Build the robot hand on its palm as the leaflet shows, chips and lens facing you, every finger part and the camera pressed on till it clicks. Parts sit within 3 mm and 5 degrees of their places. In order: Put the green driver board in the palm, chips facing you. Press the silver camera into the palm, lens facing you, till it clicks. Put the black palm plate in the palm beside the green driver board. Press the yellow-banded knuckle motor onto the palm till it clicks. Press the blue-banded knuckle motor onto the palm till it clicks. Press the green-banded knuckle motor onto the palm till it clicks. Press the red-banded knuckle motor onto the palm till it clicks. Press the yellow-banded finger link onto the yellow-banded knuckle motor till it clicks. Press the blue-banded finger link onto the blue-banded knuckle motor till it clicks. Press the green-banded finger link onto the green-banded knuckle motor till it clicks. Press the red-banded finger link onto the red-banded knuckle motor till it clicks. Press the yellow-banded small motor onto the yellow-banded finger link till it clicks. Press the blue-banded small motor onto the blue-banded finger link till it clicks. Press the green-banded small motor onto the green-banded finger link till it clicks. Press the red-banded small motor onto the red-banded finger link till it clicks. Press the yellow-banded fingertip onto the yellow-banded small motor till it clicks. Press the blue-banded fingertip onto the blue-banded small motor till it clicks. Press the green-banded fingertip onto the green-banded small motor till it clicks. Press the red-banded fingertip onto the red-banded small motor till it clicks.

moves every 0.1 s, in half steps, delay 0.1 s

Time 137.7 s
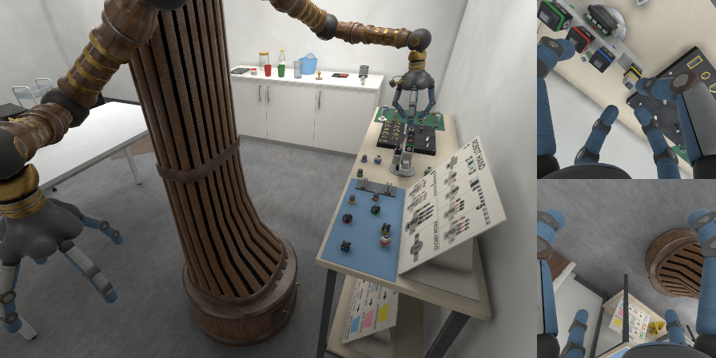C534 R395617340500600500543500590196t500390679i609500679m500609679r391500679e358563436 L646614529510598484413516546041t500531678i595500679m500470679r469500679e564538612

L459514489501516494500i487500500
L459518489501518494500i487500500e480504513
L459520489501518494500i487500500
L462522489501516494500i487500500
L464526489501514494500i488500500
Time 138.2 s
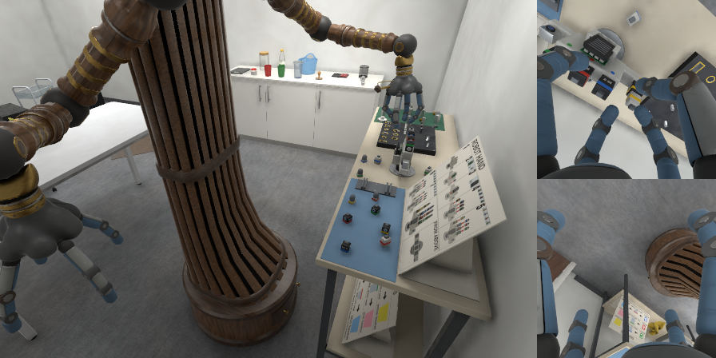C534 R395617340500600500543500590196t500390679i609500679m500609679r391500679e358563436 L635618526513598483423521560041t500531678i575500679m500470679r470500679e558540616

L463528491499514496500i488500500
L464528489499514496500i488500500
L466528491501514494500i488500500
L467532490502514496500i488500500
L468534491502512496500i488500500
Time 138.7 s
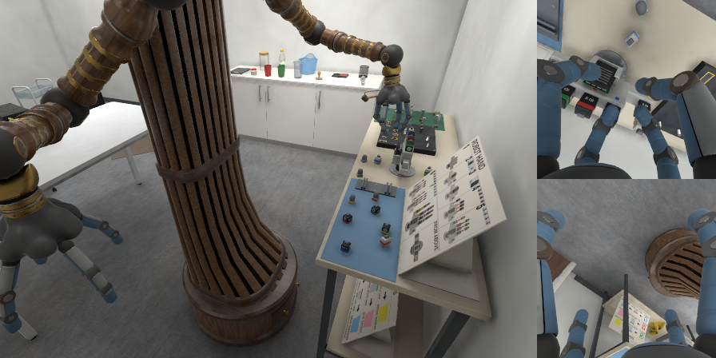C534 R395617340500600500543500590196t500390679i609500679m500609679r391500679e358563436 L627625523516597481432524569041t500531678i559500679m500470679r470500679e552545618

L471536492501512494500i488500500
L472538493501512494500i488500500e487510502
L474540495502510496500i488500500
L478542494500508497500i488500500
L484544495500506497500t500497499i498500498m500504498r505500498
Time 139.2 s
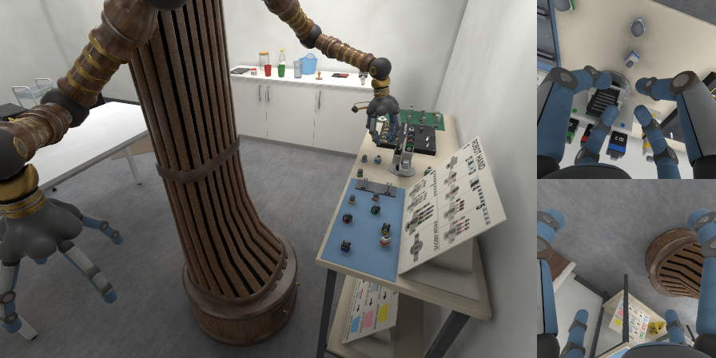C534 R395617340500600500543500590196t500390679i609500679m500609679r391500679e358563436 L618637521519596481443526578041t500531679i539500679m500470679r470500679e548548618

L488540497t500492497i493500496m500512495r512500495
L492532499500502500500t500500501i497500500m500499500r499500500
L497522500t500499499i494500499m500503499r503500499
L498514501t500505502i499500502m500493503r493500503
L499506498t500503501
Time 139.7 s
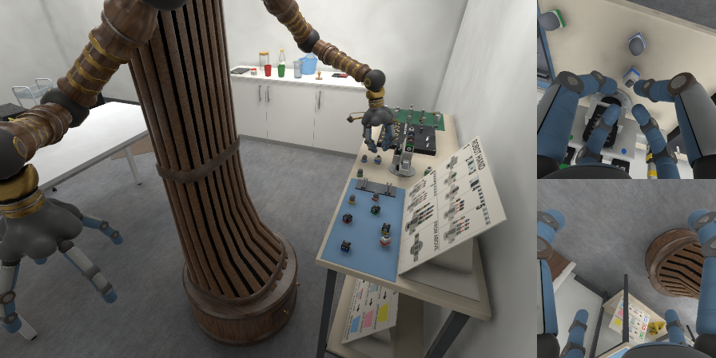C534 R395617340500600500543500590196t500390679i609500679m500609679r391500679e358563436 L616647520519596480446527580033t500527678i531500677m500475677r475500677e545552616

hold
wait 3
L498500501
L500500500
hold
hold
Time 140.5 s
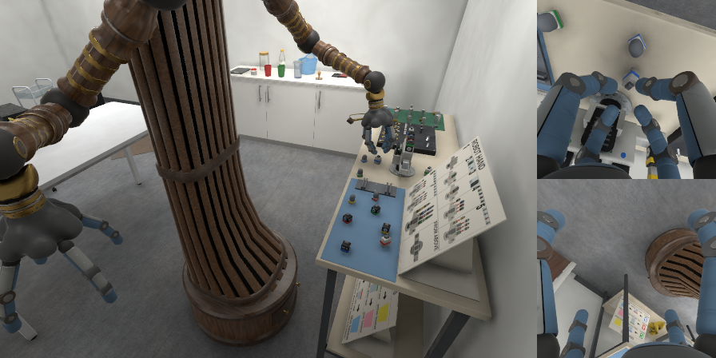C534 R395617340500600500543500590196t500390679i609500679m500609679r391500679e358563436 L616648520519596481446527580041t500530679i530500679m500470679r470500679e545553616

hold
L498514501t500495500i496500500m500505500r505500500
L498530501
L500538500502500499500t500495500i496500500m500505500r506500500
L500538500t500495500i495500500m500505500r506500500
L498532501t500495500m500505500r506500500
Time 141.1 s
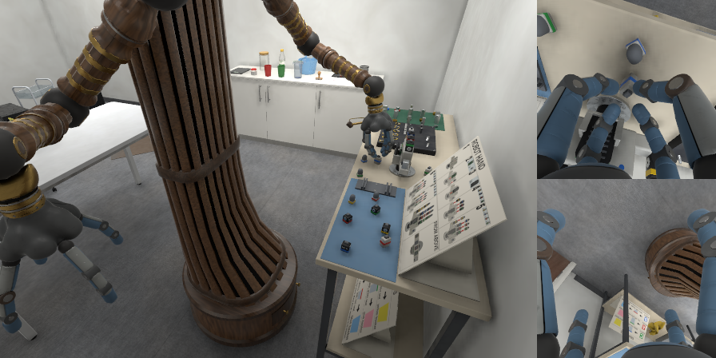C534 R395617340500600500543500590196t500390679i609500679m500609679r391500679e358563436 L616654520519596481446527580032t500525679i527500679m500474679r474500679e545555614

L498522501t500495500i495500500m500505500r506500500
L498512501t500495500i495500500m500503500r506500500
Lt500501500i495500500m500501499r506500499
L500502500i495500500r506500500
L500502500t500501499i495500500r501500499
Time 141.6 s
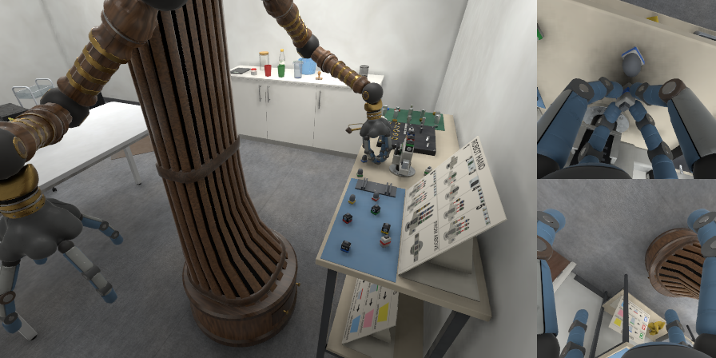C534 R395617340500600500543500590196t500390679i609500679m500609679r391500679e358563436 L616659520519596481446526580024t500520679i520500679m500476680r482500680e544558613

Lt500498500i499500500m500503499r502500499
Lt500488494i485500491m500518491r517500490
Lt500480489i473500482m500529483r529500481
Lt500480487i472500480m500530481r530500479
L497496500t500480488i473499481m499528482r529500480
